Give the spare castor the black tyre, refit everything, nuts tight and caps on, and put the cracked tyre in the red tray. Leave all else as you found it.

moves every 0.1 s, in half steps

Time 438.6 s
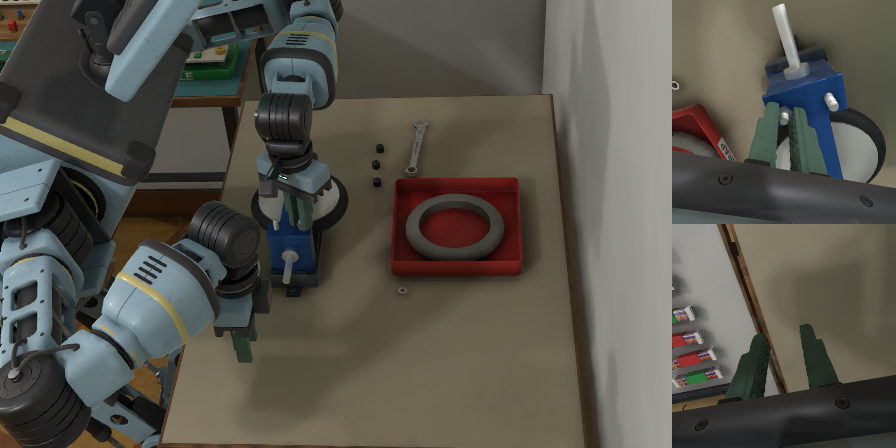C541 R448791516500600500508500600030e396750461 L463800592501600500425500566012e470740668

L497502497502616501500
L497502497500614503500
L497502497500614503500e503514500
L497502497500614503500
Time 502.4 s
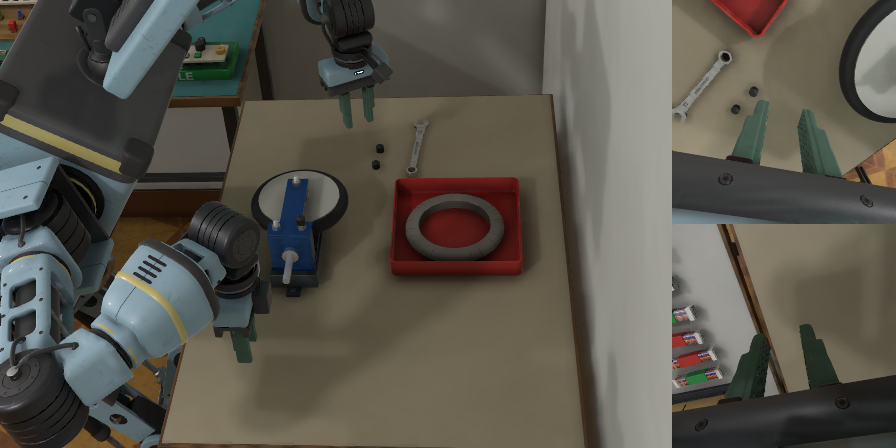C541 R448791516500600500508500600030e395748461 L487793651500600500408500460028e452742719

L528568566e477536536
L519588548e484540525
L512596529e494536510
L507592514
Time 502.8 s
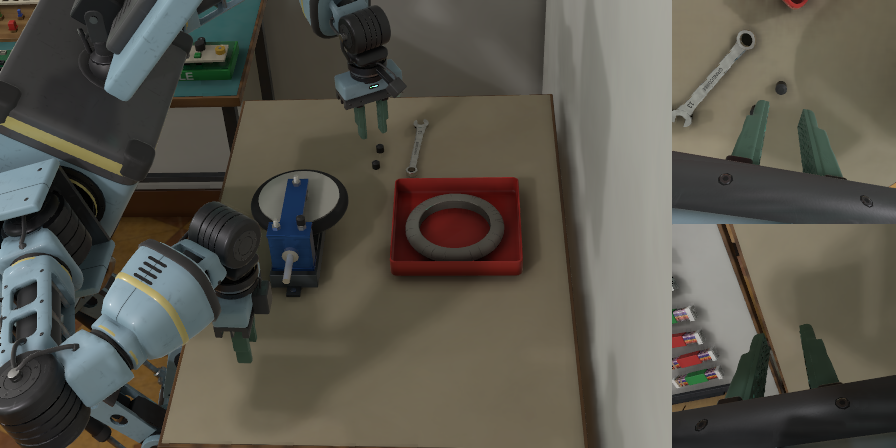C541 R448791516500600500508500600030e395749461 L492811662500600500408500460028e448750725

L502572504
L499536502
hold
hold
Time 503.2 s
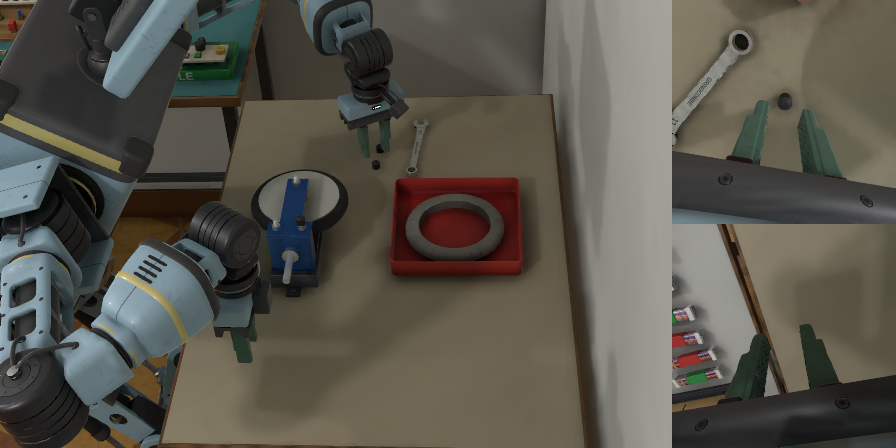C541 R448791516500600500508500600030e395748461 L492820663500600500408500460028e448754725

hold
hold
L500524500
L499546502
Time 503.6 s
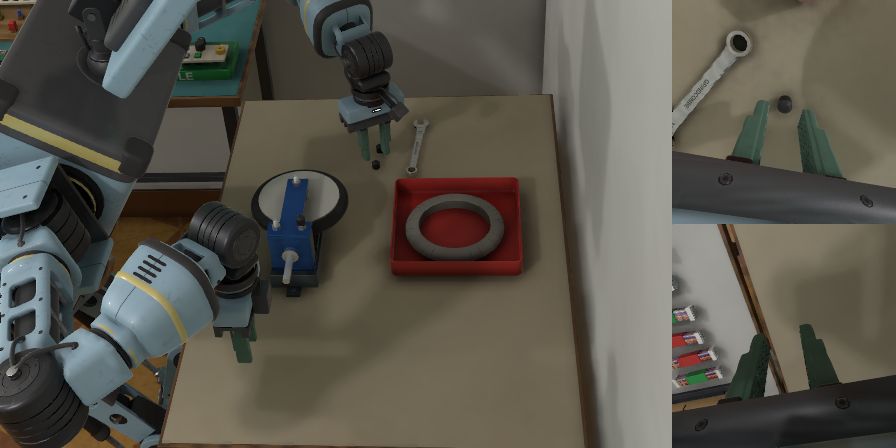C541 R448791516500600500508500600030e395748461 L492823663500600500408500460028e448754725

L499544502
L500526500
hold
L500502500
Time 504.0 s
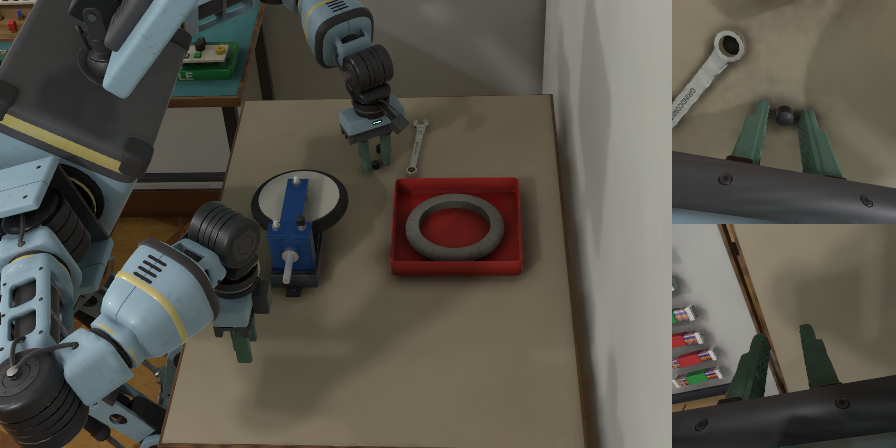C541 R448791516500600500508500600030e395748461 L492828663500600500408500460028e449757725

L500500500500500500472
hold
hold
hold
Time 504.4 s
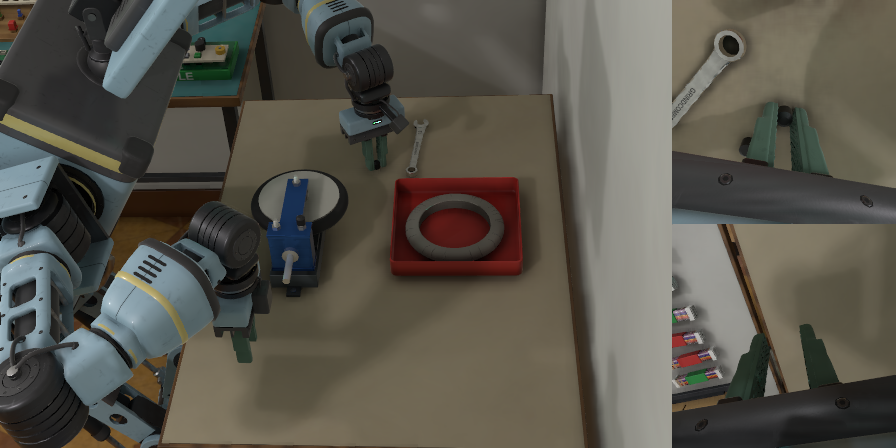C541 R448791516500600500508500600030e395748461 L492828663500600500408500460013e449757725

hold
hold
L500462500
L500422497
L495402493e496458505
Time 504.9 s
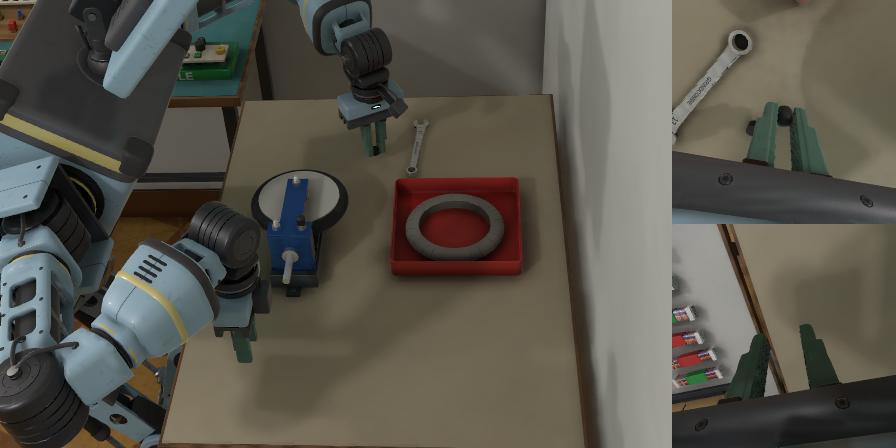C541 R448791516500600500508500600030e395748461 L492817663500600500408500460013e448754725

L492402488e500454497
L485404477e505456491
L483408464
L472426450
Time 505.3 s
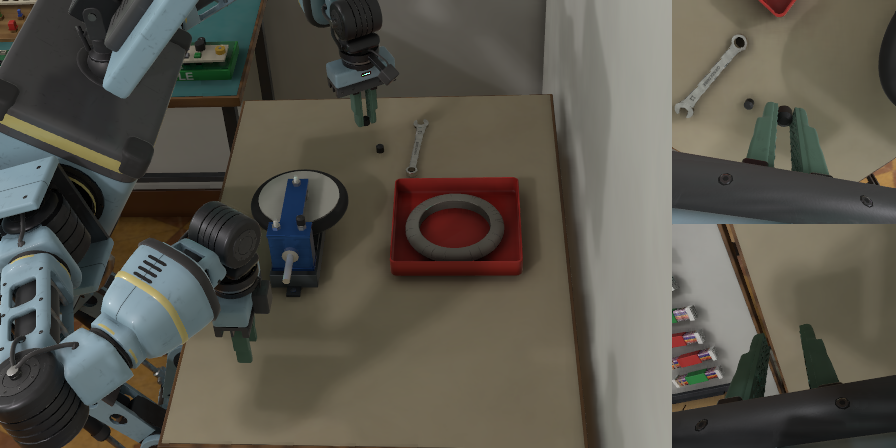C541 R448791516500600500508500600030e395748461 L488796657500600500408500460013e449745724

L465436436
L458458422
L454480416e533472446
L450494410
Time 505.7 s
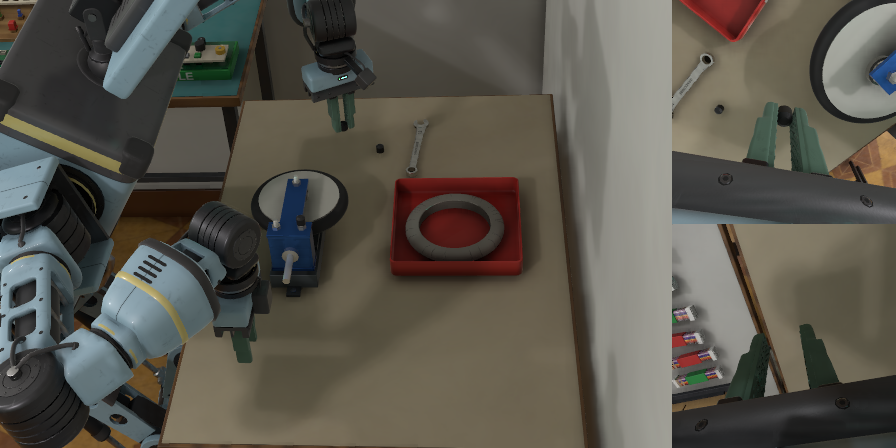C541 R448791516500600500508500600030e395749461 L479789640500600501408501460013e455738714

L450498410
L450502410
L452502412
L450502410
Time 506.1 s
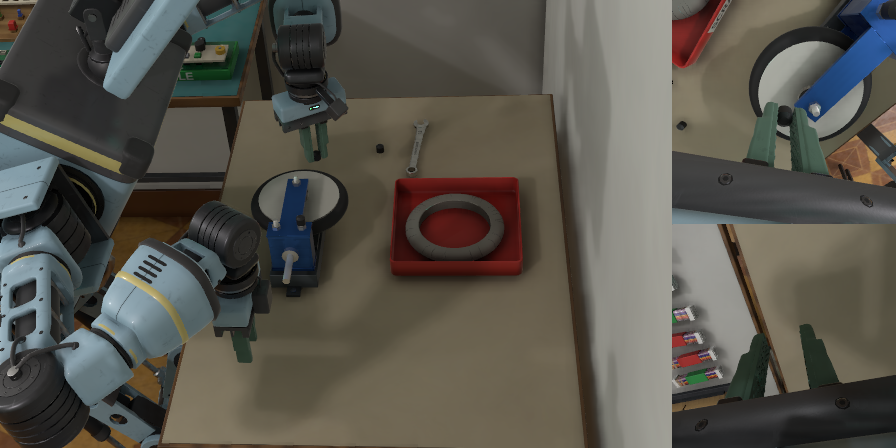C541 R448791516500600500508500600030e395749461 L468789620501600501408501460013e463735698

L449500412e523482414
L449500412e517478409
L453500413
L455500414
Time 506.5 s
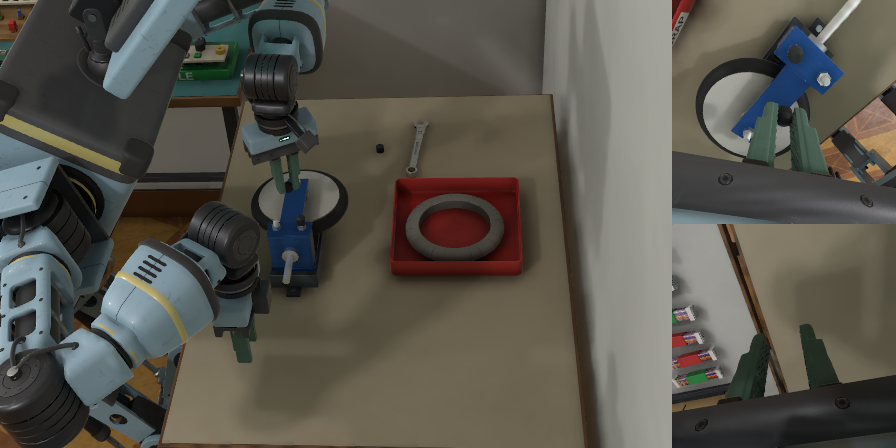C541 R448791516500600500508500600030e395749461 L457789600500600500408501460013e467731678

L457500424
L474500457
L493500486
hold
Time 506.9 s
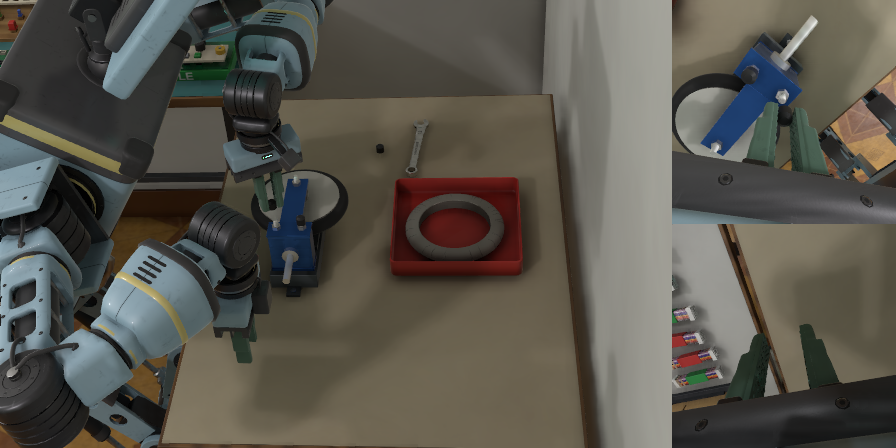C541 R448791516500600500508500600030e395749461 L452789592500600500408500460013e467731667

hold
hold
hold
L499524502
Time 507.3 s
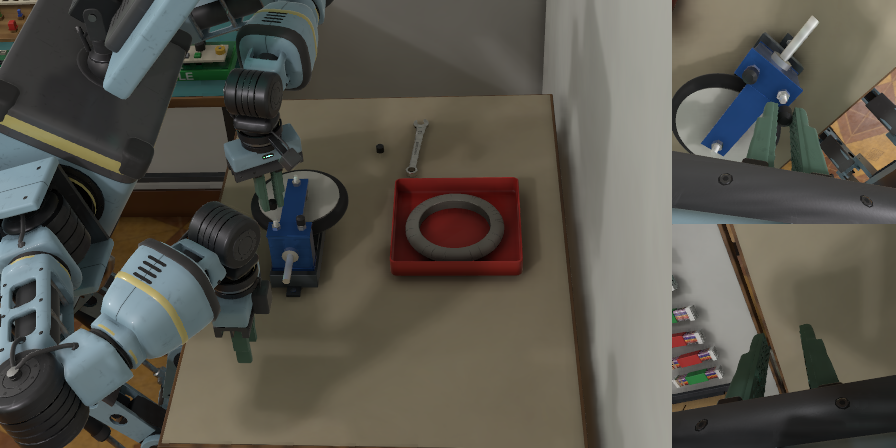C541 R448791516500600500508500600030e395749461 L452789592501600500408500460013e467731667

L500544503
L502540501
L500528500
L500522500
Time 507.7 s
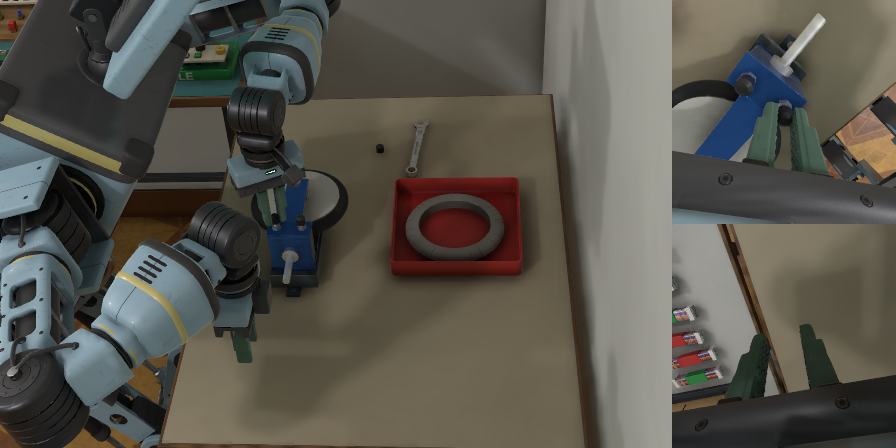C541 R448791516500600500508500600030e395749461 L452797592500600500408500460013e469735667

L500518500
L500520500
L500528500502500501500
L500528500
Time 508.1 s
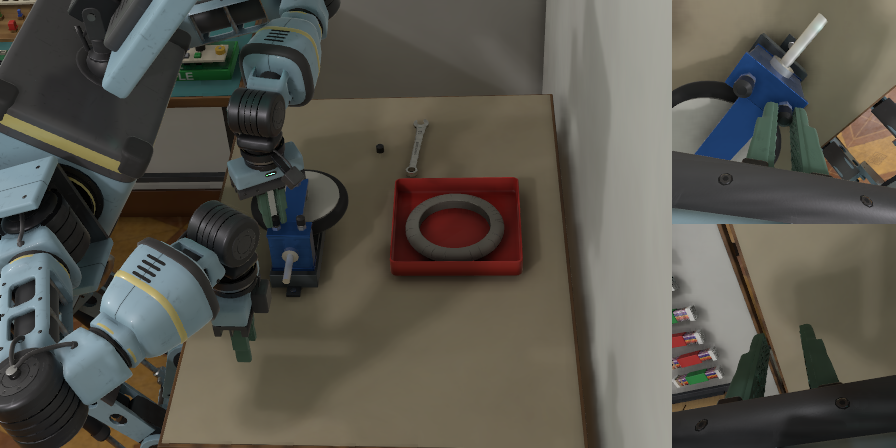C541 R448791516500600500508500600030e395749461 L453798592501600500408501460013e469736667

hold
hold
L500512500
L500500500
L500496500
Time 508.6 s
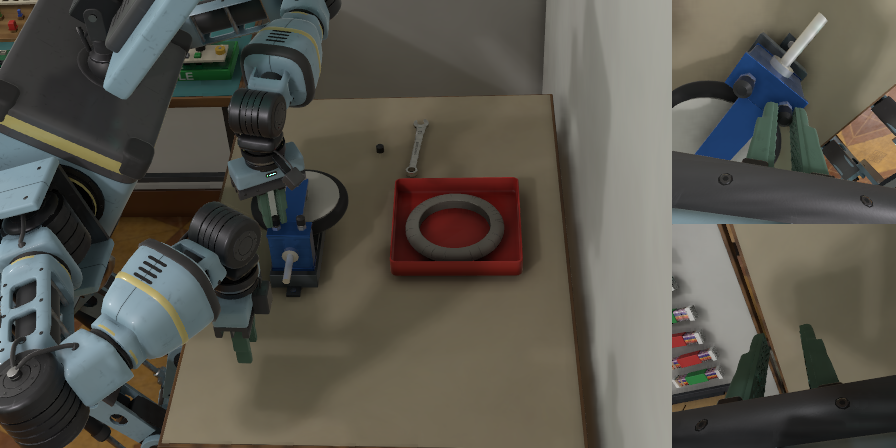C541 R448791516500600500508500600030e395749461 L453798592500600501408500460013e469736667

hold
hold
hold
L500496500500500500515
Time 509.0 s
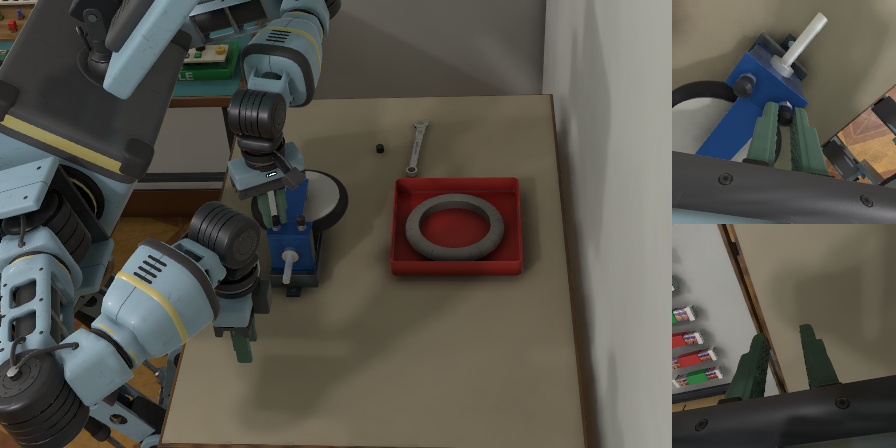C541 R448791516500600500508500600030e395749461 L453798592500600501408501460013e469736667

R500500500
hold
L500500500
L500496503
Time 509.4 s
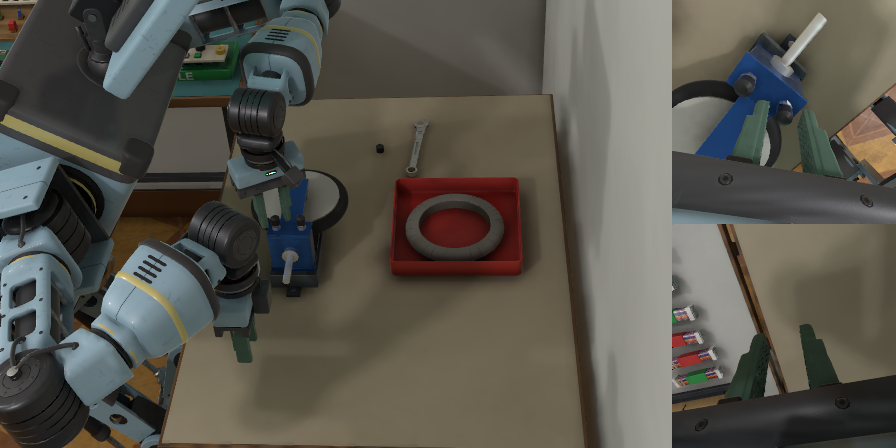C541 R448791516500600500508500600030e395749461 L453797592500600501408501460028e469735667

L508472518
L520452538e491470545
L532464567
L542486589
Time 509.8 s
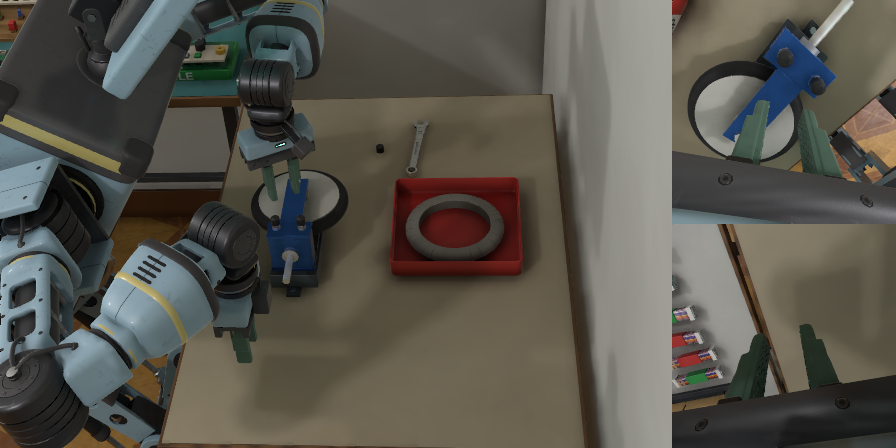C541 R448791516500600500508500600030e395748461 L458790603500600500408500460028e467732676

L550498598
L550500598
L547500596
L547500598
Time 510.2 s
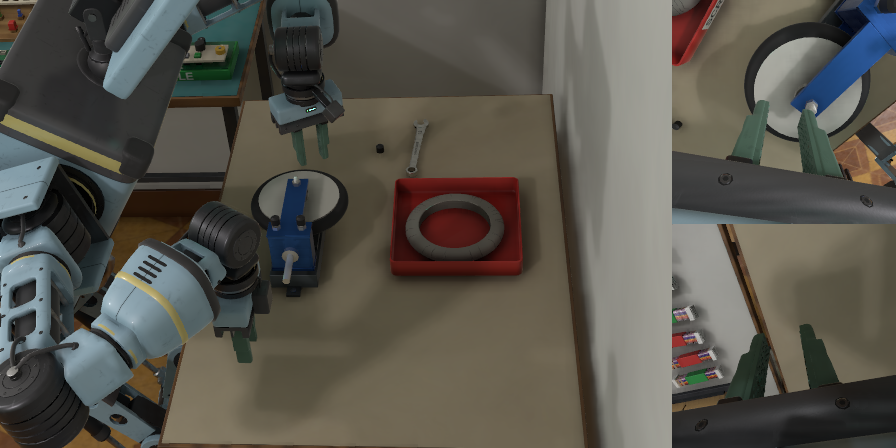C541 R448791516500600500508500600030e395749461 L469790625500600500408500460028e463735699

L549500600500500500500e460514587
L550500598e457510579
L550500595e457512569
L549500594e458516561
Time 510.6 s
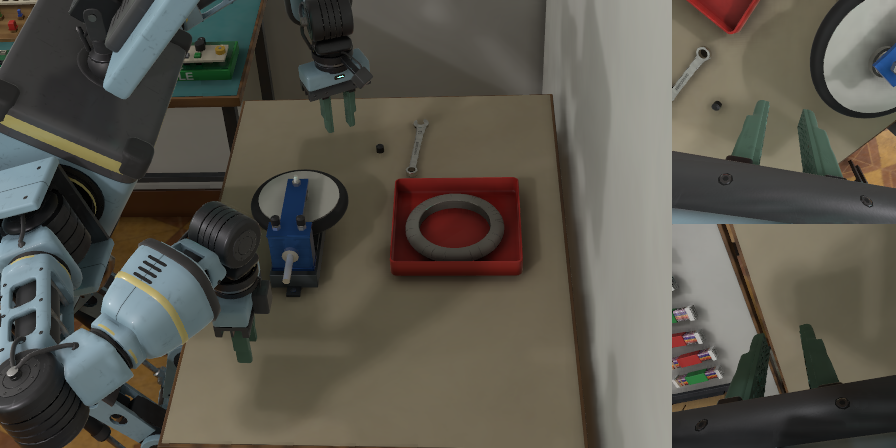C541 R448791516500600500508500600030e395749461 L480790647500600500408500460028e453739717

L547504596e459516554
L547514596e460520550
L545534591e465524541
L540556579
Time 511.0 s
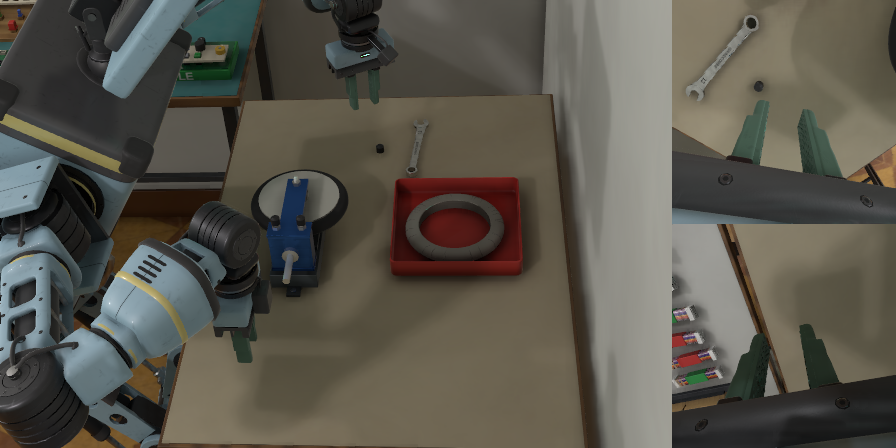C541 R448791516500600500508500600030e395748461 L490795667500600500408500460028e445743728

L530576560
L522592542
L512598523
L503592508
